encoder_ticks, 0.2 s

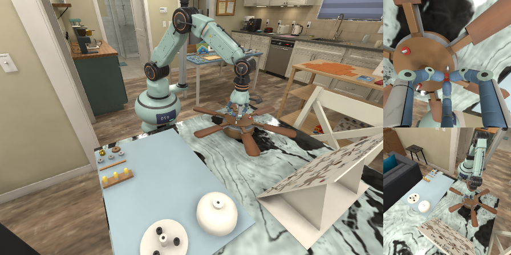R joints -22 31 86 -3 56 119, 506 206 120, 0 0 -100, -9 -100 0, 12, tips 0 -15 132, 12 6 132, -12 6 132. Torso joints 282. Base. Camera 1032 -368 574, -71 42 -57, 51 86 0
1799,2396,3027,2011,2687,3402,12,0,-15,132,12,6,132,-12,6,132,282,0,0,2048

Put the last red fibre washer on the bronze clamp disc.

1799,2397,3028,2012,2684,3401,0,0,-13,131,8,4,130,-8,4,130,282,0,0,2048
